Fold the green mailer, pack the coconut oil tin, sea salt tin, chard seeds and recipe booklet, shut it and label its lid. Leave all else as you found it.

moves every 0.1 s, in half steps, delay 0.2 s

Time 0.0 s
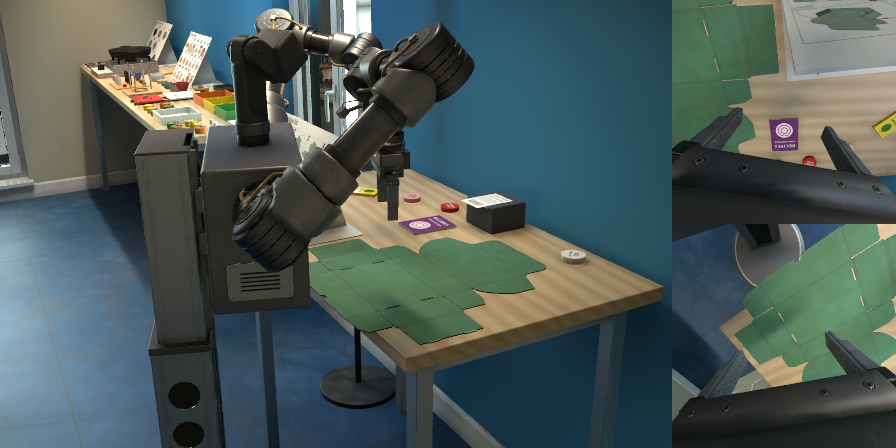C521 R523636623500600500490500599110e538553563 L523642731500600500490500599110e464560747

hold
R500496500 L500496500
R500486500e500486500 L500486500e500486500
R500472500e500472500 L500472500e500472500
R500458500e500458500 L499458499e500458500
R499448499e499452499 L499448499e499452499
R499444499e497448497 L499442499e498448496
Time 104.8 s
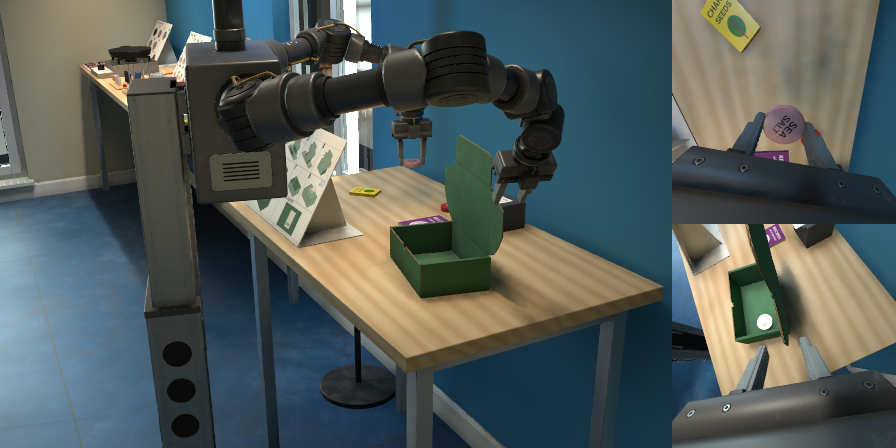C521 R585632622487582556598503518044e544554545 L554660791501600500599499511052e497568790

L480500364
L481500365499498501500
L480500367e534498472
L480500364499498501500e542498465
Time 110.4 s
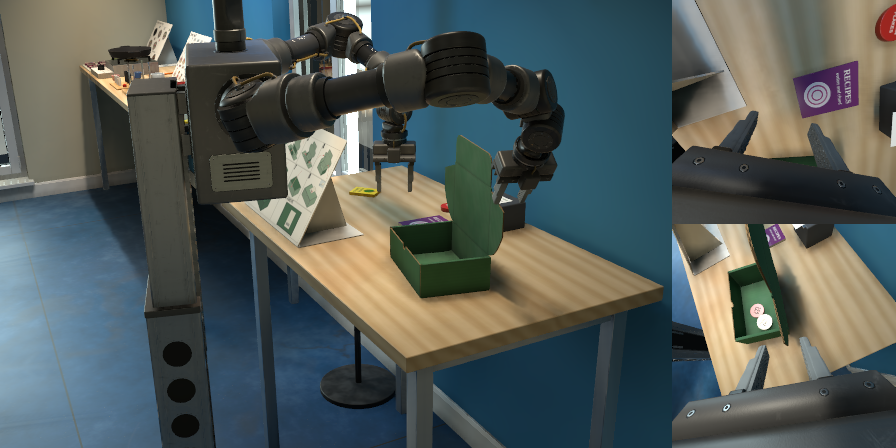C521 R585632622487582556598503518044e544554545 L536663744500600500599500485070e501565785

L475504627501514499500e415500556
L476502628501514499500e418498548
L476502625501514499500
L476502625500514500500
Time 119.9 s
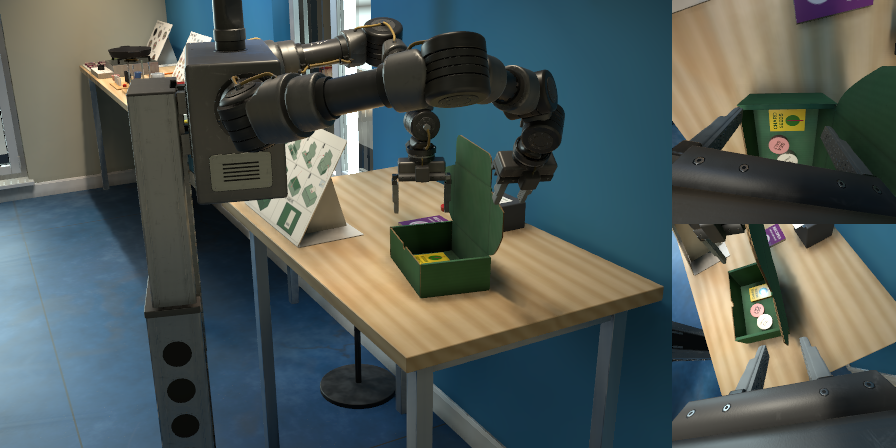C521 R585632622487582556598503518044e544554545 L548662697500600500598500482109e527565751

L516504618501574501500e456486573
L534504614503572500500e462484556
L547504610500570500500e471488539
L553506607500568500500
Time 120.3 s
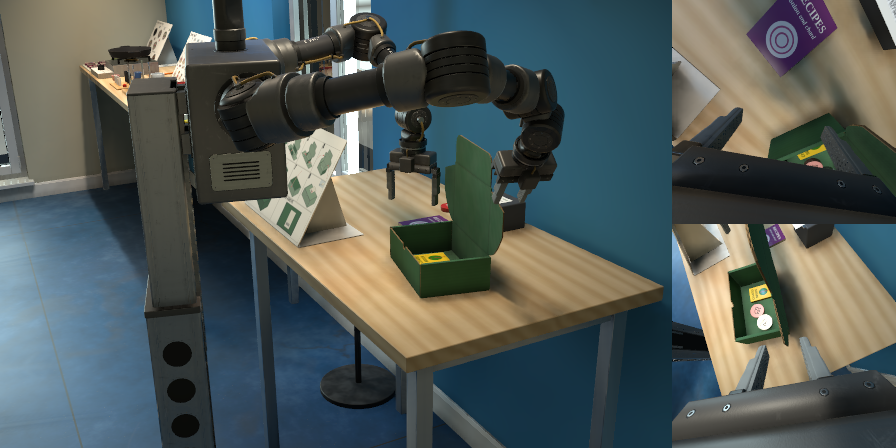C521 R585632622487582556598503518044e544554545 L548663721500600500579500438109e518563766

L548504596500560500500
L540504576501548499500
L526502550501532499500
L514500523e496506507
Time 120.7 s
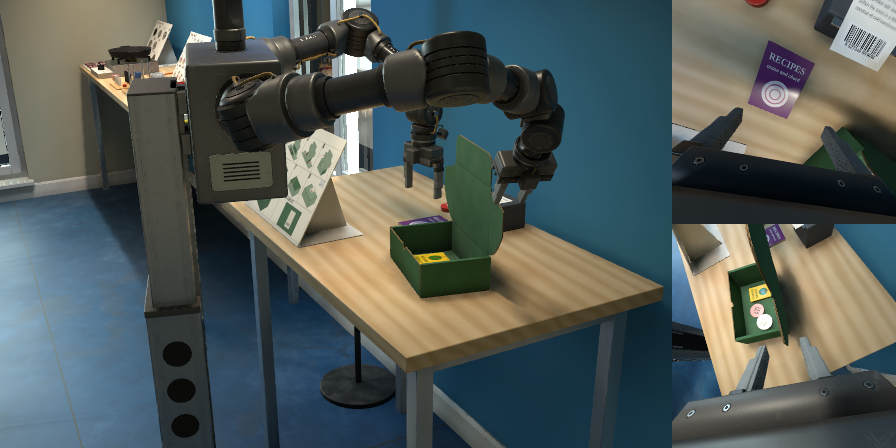C521 R585632622487582556598503518044e544554545 L557664740499600500546500411109e515562771

L503498506500506500500
hold
L500500500500500500500
L500504500
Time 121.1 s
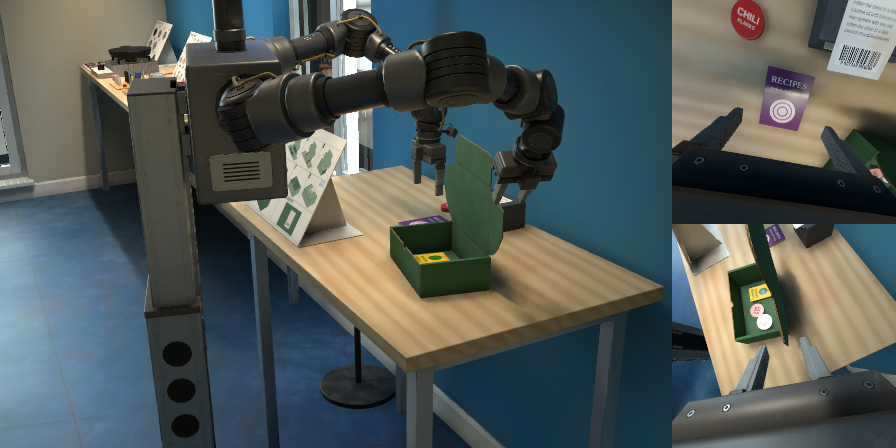C521 R585632622487582556598503518044e544554545 L560664745500600500536500407109e514563772

L499524499
L500548497
L499574496e510566499
L501586499
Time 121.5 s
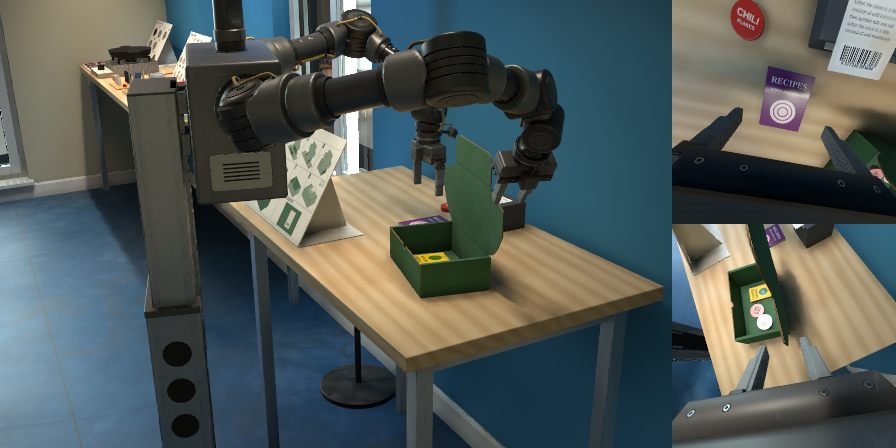C521 R585632622487582556598503518044e544554545 L560667745500600500536500407109e515566771

L497586500
L500572500
L499558499
L500544497
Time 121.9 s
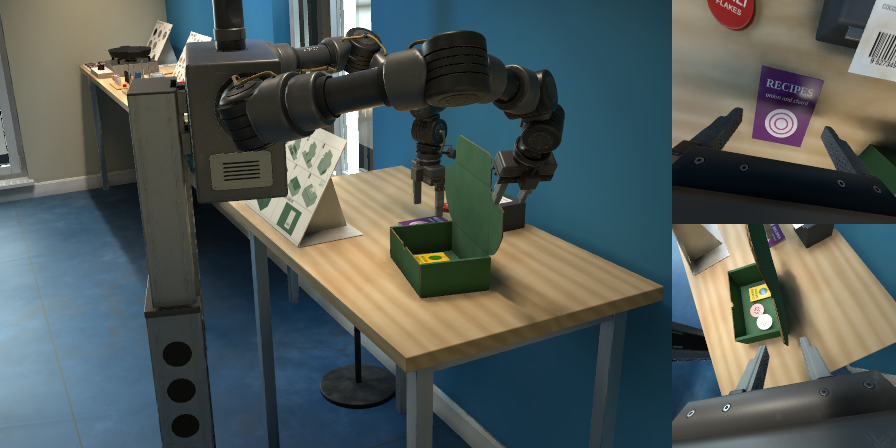C521 R585632622487582556598503518044e544553545 L560683745499600500536500407109e517579770

L500526500
hold
hold
hold
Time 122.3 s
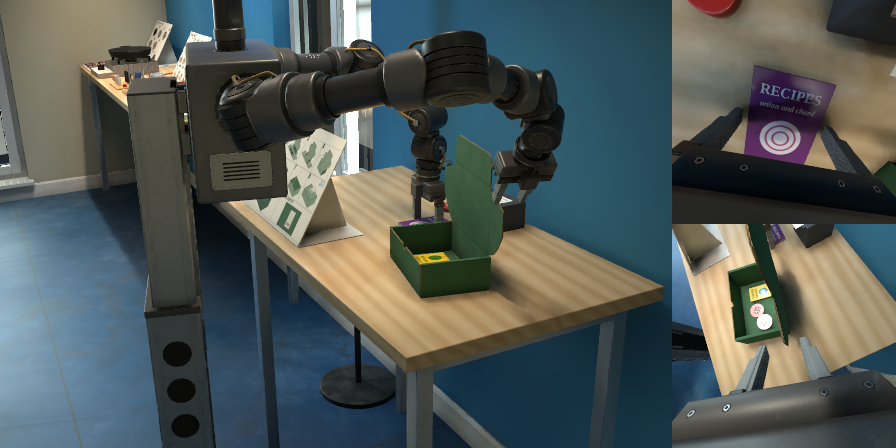C521 R585632622487582556598503518044e544553545 L560690744500600500536500407109e518583769

hold
hold
L500500500500500500460
L500500500500500500460
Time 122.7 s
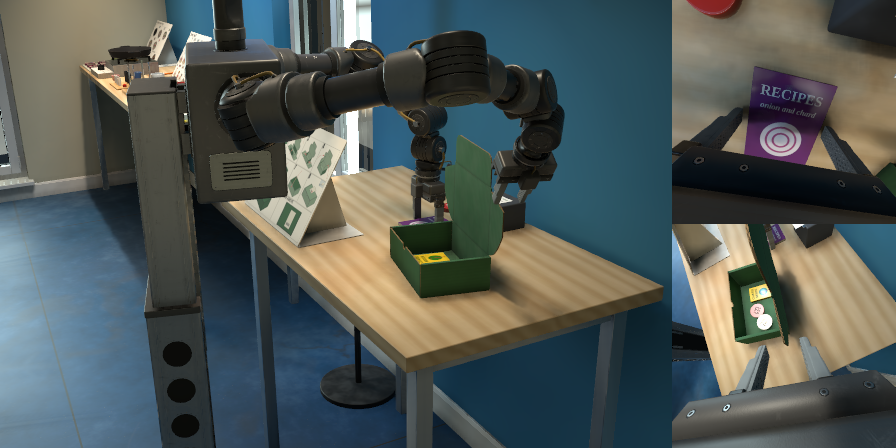C521 R585632622487582556598503518044e544553545 L560690744500600500536500407109e518583769

L500500500500500500460
L499500499500500500490
L499496499500500500490
L499470499500500500490
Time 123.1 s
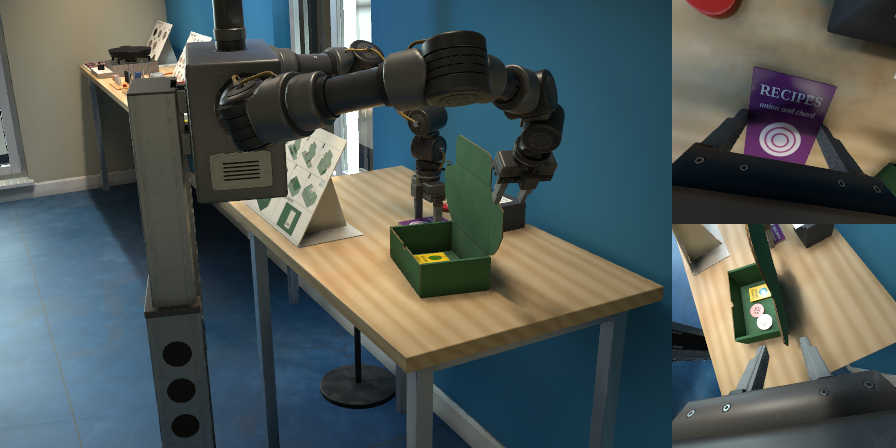C521 R585632622487582556598503518044e544553545 L560690744500600500536500407094e518583769

L500438500
L501402501
L496384499500502500500
L486380483500508500500e483416514
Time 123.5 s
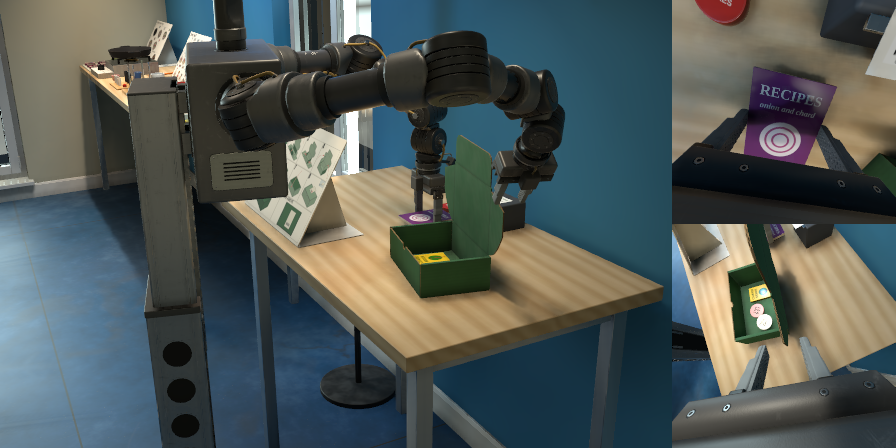C521 R585632622487582556598503518044e544553545 L560681744500600500536500407094e516577771

L468392461500520500500e484422507
L446432432501534501500e494444494
L428470411500546503500e506470483
L421494395500556503500
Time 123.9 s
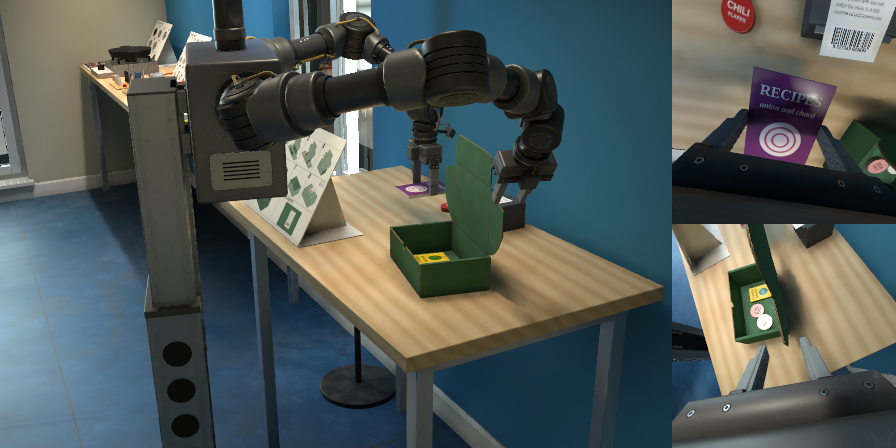C521 R585632622487582556598503518044e544554545 L555661738501600500525500403094e513562773

L427498392499562501500
L443500389499570501500
L464502390499576501500
L489500397500580500500
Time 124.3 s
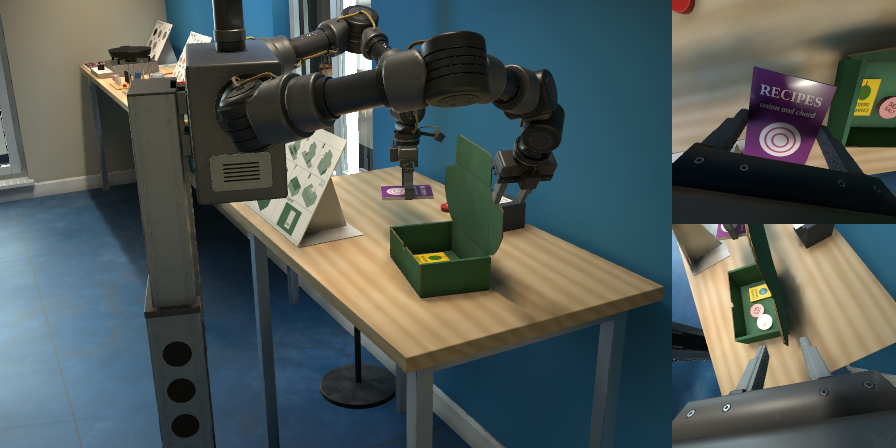C521 R585632622487582556598503518044e544554545 L541660718501600500485500401094e518560766

L506500405500580500500e543490412
L520500408500582500500
L527500410500582500500
L537500406500580500500
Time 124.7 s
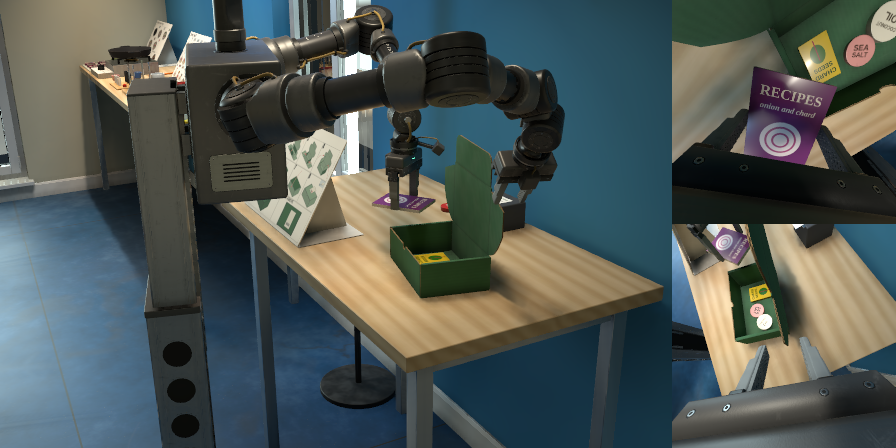C521 R585632622487582556598503518044e544554545 L541660699500600500436501423094e527559749

L549502403500578500500
L556516405500572500500
L555534416500560500500
L538564447499536499500
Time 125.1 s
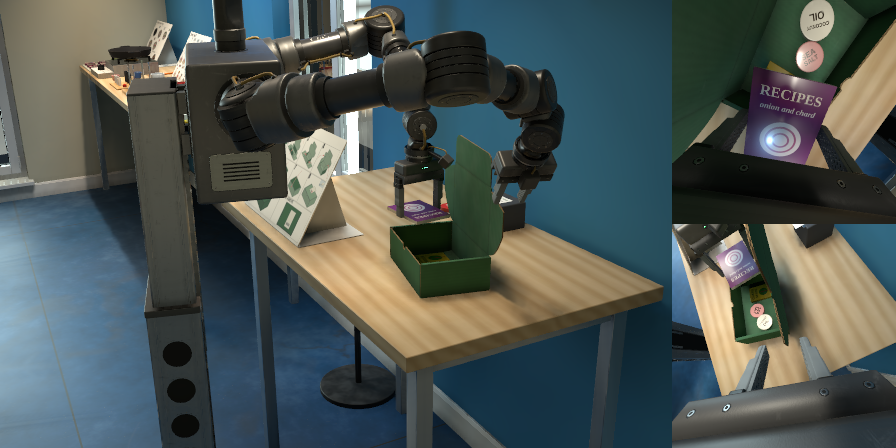C521 R585632622487582556598503518044e544554545 L550661681500600501406500466094e532560729

L519586476499516499500e512560461
L504592499499504499500
L500586506
L499570504
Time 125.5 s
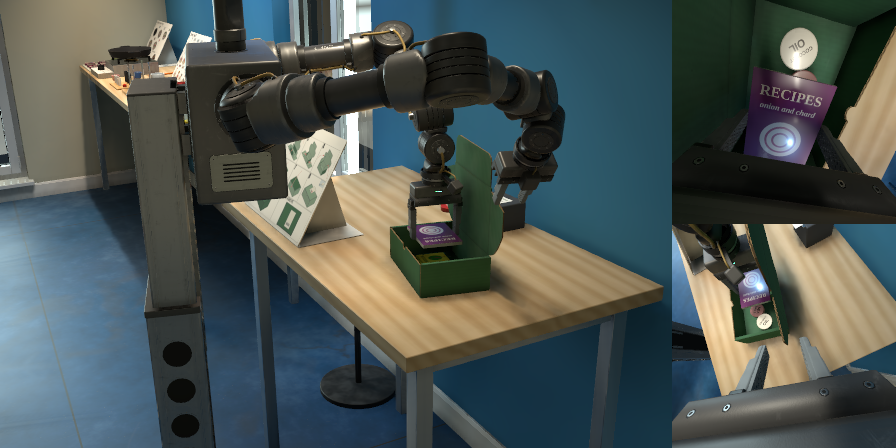C521 R585632622487582556598503518044e544554545 L555676673500600500402500482094e535570719

L499554501
L500530500
L500512500
hold
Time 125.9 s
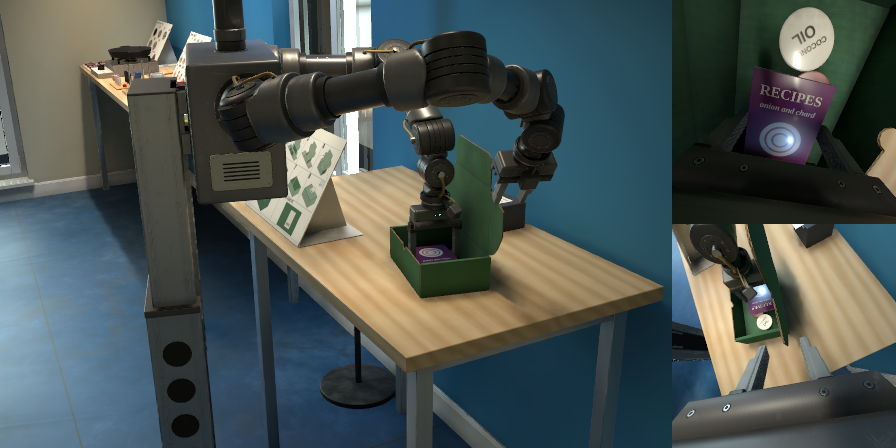C521 R585632622487582556598503518044e544554545 L555687674500600500402500482094e535579718

L499502501
hold
L499502501500500500511
hold
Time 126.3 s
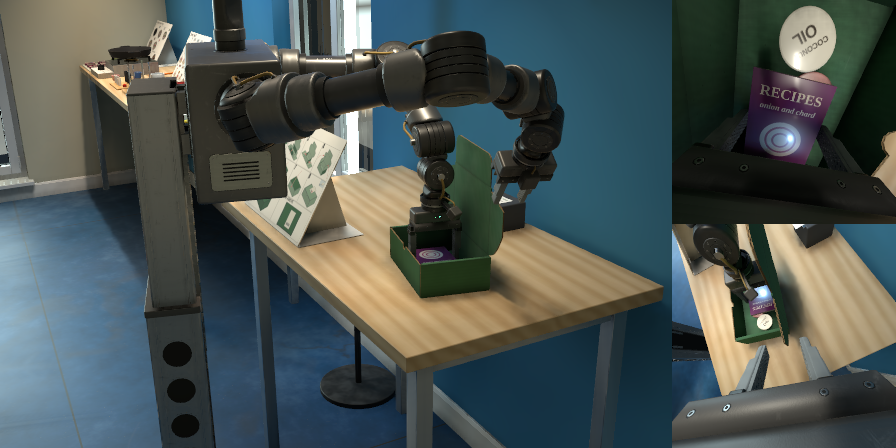C521 R585632622487582556598503518044e544554545 L555687674500600500402500482094e535579718

hold
hold
L500484500
L500456500
L500420500
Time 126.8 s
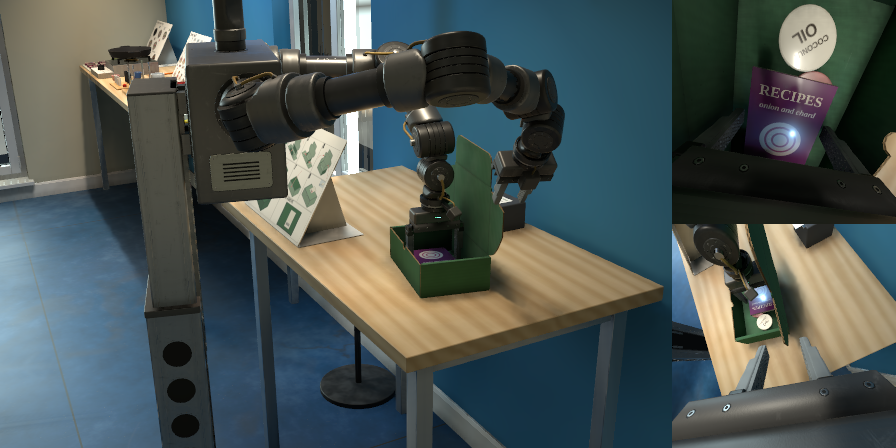C521 R585632622487582556598503518044e544554545 L555687674500600500402500482105e535578718

L499394501
L494384514
L484386538
L475402566e473414570
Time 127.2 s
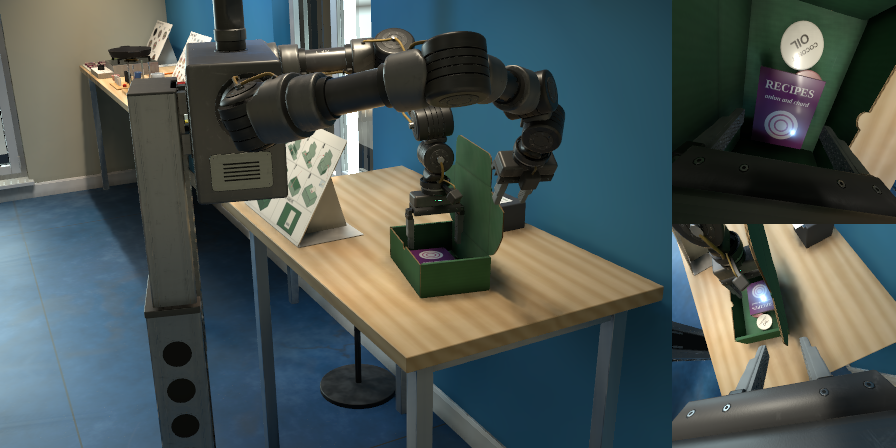C521 R585632622487582556598503518044e544554545 L555671674501600500402501482105e534565722

L466420588
L467430601497500500500
L474434606492500500500
L499436600477500500500
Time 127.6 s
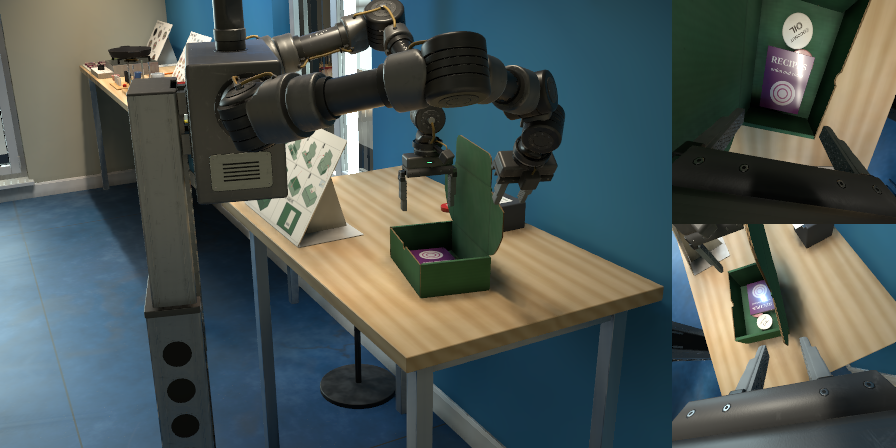C521 R585632622487582556598503518044e544554545 L550653687501600500402501482105e528550739

L532444591460500496500
L564450578445498495500
L581456567437498492500
L581460555439498492500
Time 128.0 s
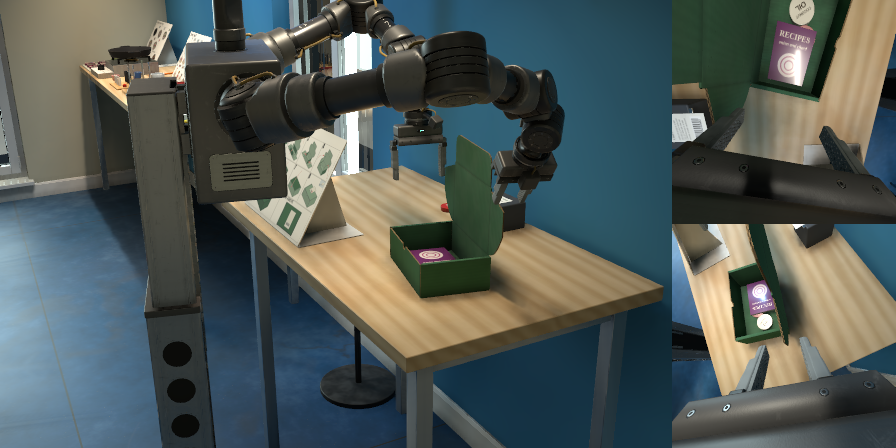C521 R585632622487582556598503518044e544554545 L551641705503598482402500482105e513548767

L570468544449500491500
L546478528466500494500
L522488512
hold
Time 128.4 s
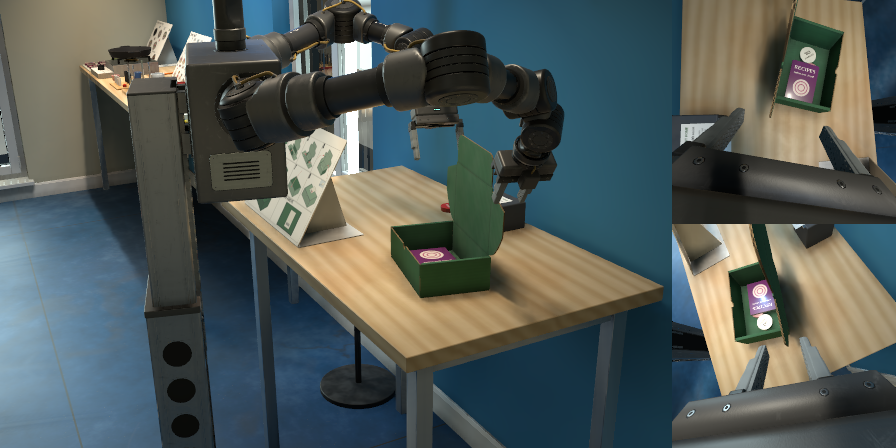C521 R585632622487582556598503518044e544554545 L566634716508584447402498482105e504558781

hold
hold
hold
hold
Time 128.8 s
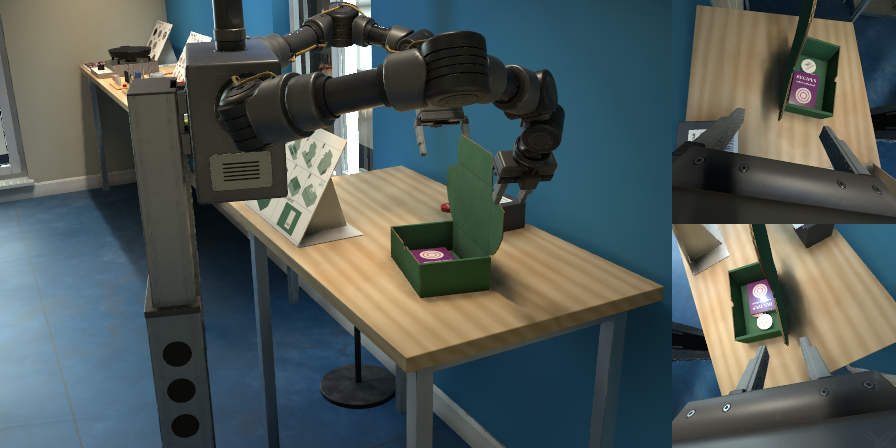C521 R585632622487582556598503518044e544554545 L567633716508582444402498482105e504558781

hold
L499502499
hold
hold
hold
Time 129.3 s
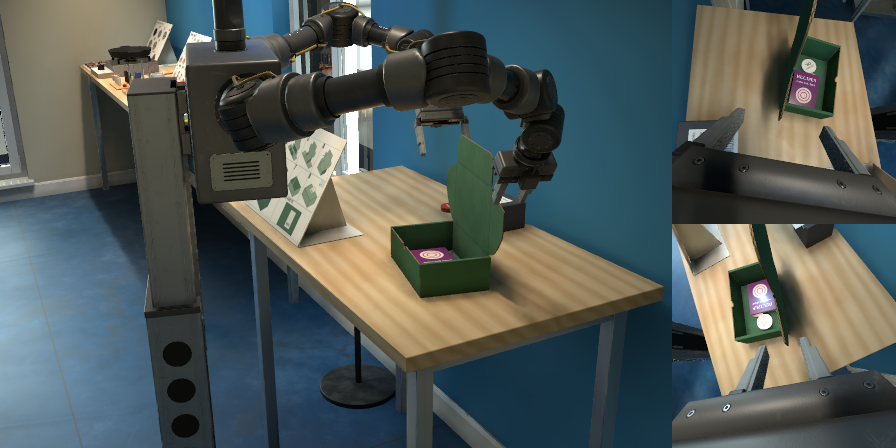C521 R585632622487582556598503518044e544554545 L567633716508582444402498482105e504558781

R497516511 L503514489499500501460
R495532521 L507530479499500501460
R495546530 L510544471499502501460
R497546531 L512544469
R497544531500502500500 L510542471500500500460
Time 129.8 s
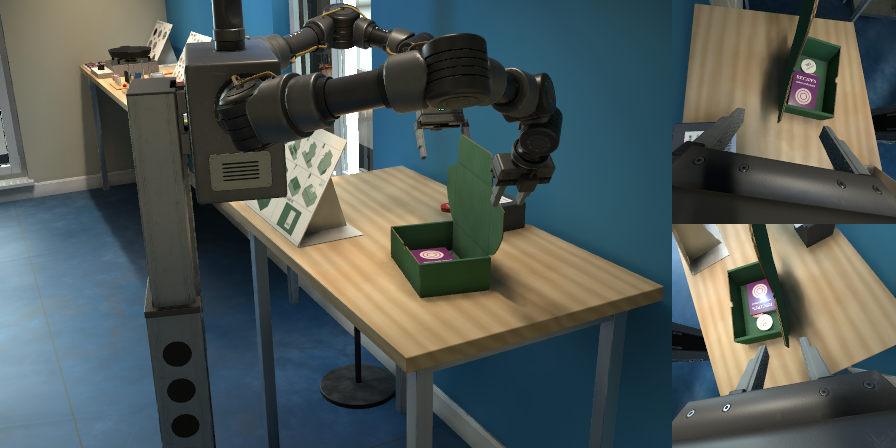C521 R584636624487582556598503518044e546557547 L568636714508582443402497482097e507561779

R494538525 L508536473500500500468
R495522515 L503522483
hold
hold
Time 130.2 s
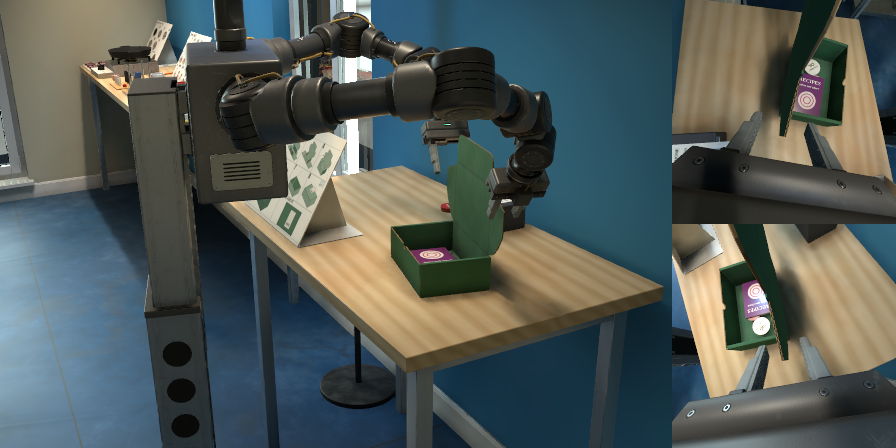C521 R583644630487582556598503517044e548561550 L570644708507582443402496483046e511566776

R500500500
hold
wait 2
R499500499500500500460 L500500500500500500460
R499500499500500500460 L500500500500500500460
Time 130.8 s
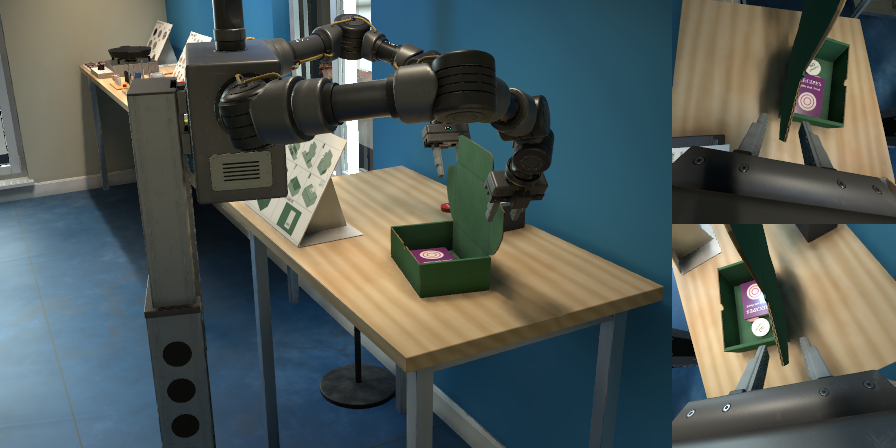C521 R583645630488582556598503517044e548561550 L570645708507582443402497483043e511566776

R500500500500500500460 L500500500500500500460
R500500500500500500473 L499500499500500500472
hold
L500500500
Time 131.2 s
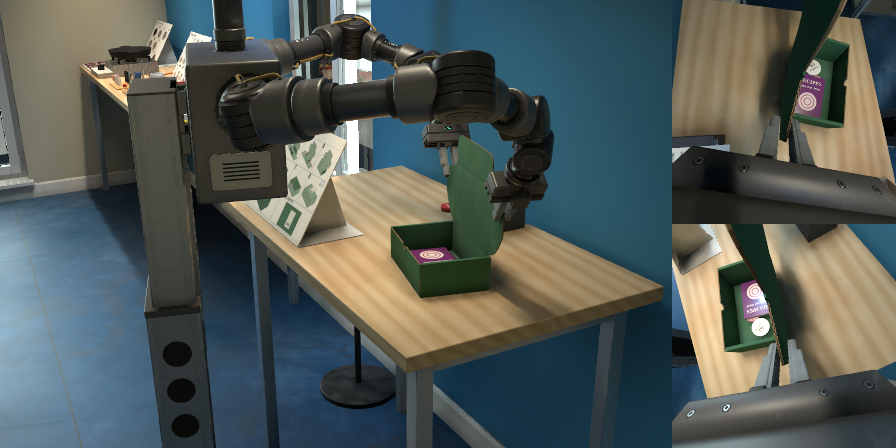C521 R583645630488582556598503517003e548561550 L570645708507582443402496483003e511566776

R496500501500508500500 L497500500500492500500e493494507
R490500501500522500500 L492500497500478500500
R483500502500540500500 L486500494501460499500
R477500502499556501500 L480500491501444499500
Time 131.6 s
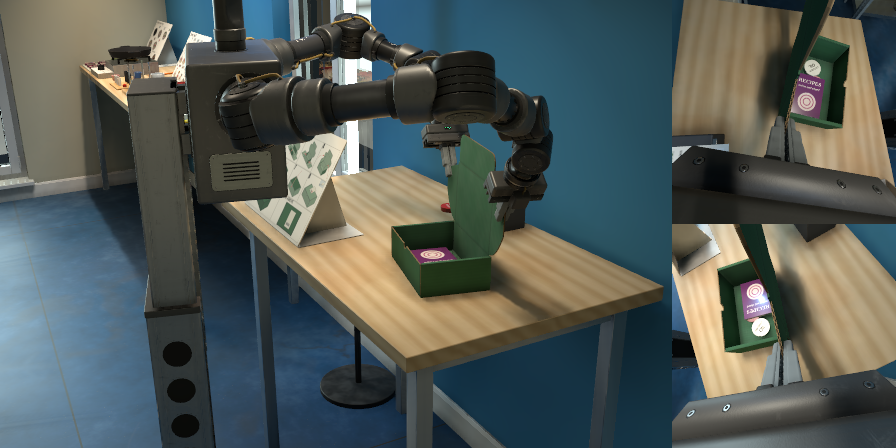C521 R583645630491582556599503511002e547562548 L569645708510582444403496477002e510565777

R474498505499564501500 L478500488501434501500
R473500509499568501500e489496480 L478500485501432501500
R474500511497568500500 L479500481501432501500
R476500515497568500500 L481500480501432501500
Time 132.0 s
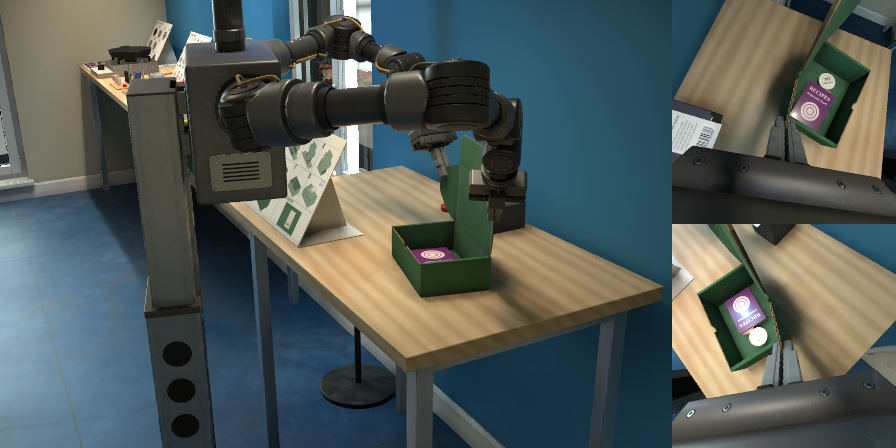C521 R578645630514583554596503471002e544563540 L565645706532583453420497441002e505567783

R477500517499568501500 L483500477501432501500e539478457
R478500518499568501500 L488500476501432501500e557466432
R483500519497568500500 L489500474501432501500e570456405
R484500521497566500500 L492500474503434503500
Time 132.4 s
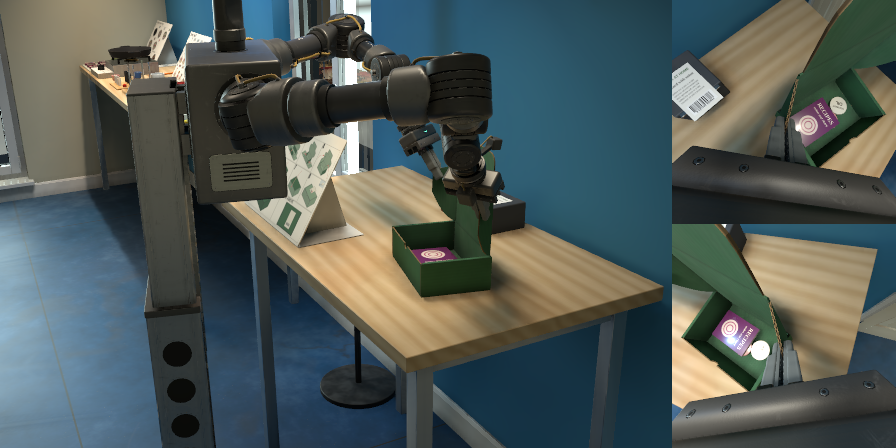C521 R574645633537583542573502432003e547560547 L562644702549583473454498411002e511564776

R488500520497560500500 L493500476503442503500
R491500517497550500500 L498500480501452501500
R494500511497534500500 L497500486501468501500
L499500493500484500500
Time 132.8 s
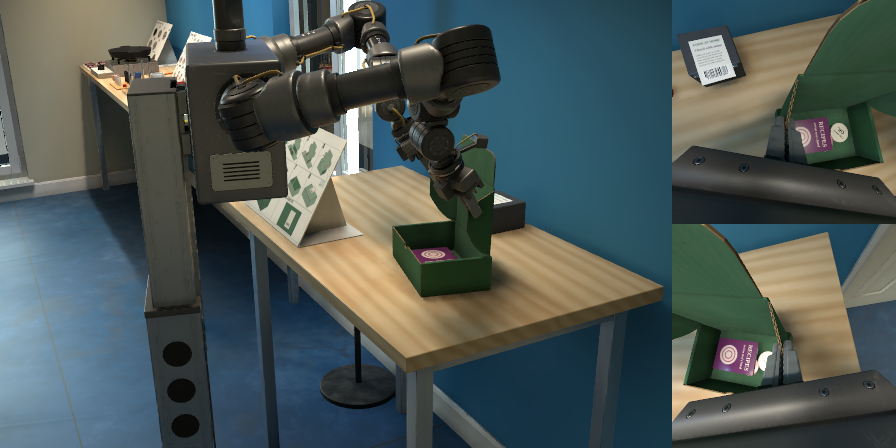C521 R571644637550583524541501409003e552552571 L561644698555583495492499400002e523555754

hold
R500500500 L500500500500498500500
hold
R500500500500502500500
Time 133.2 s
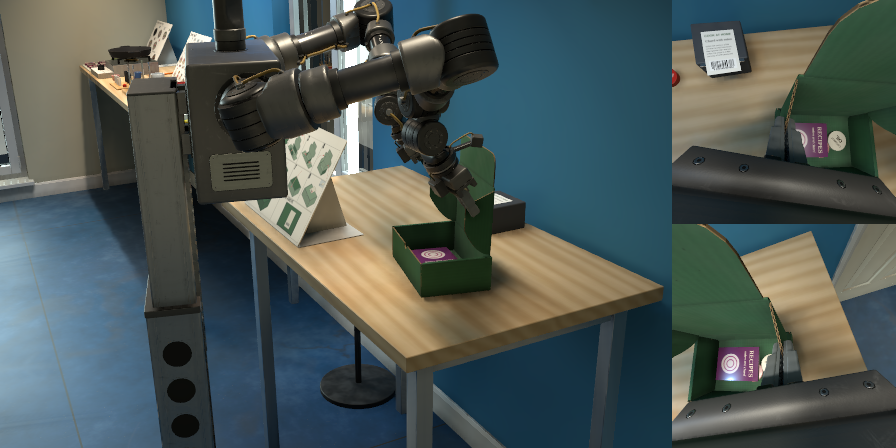C521 R571644637552583519535500406002e552551577 L561644697555583499499499400002e525554750

hold
hold
R500500500500500500540 L499500501500500500540
R500500500500500500540 L499500501500500500540
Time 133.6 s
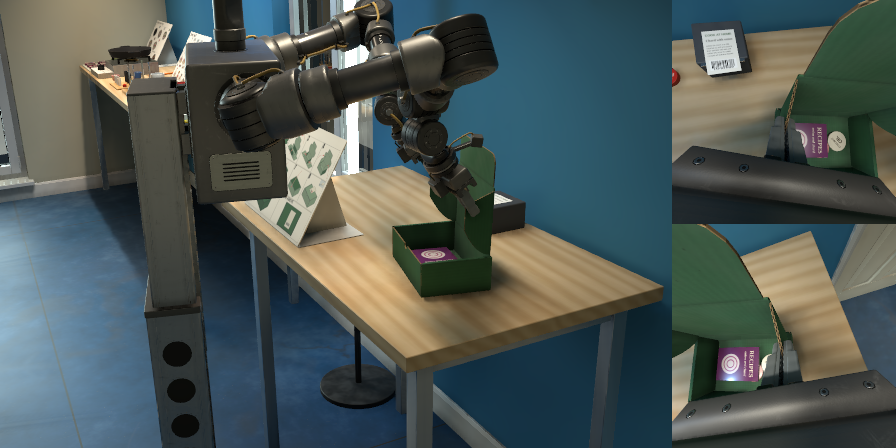C521 R571644638552583519534500406002e552551577 L561644697555583499500499400002e525554749

R500500500500502500540 L500500500500500500540
R500500500500502500532
L499500499
hold
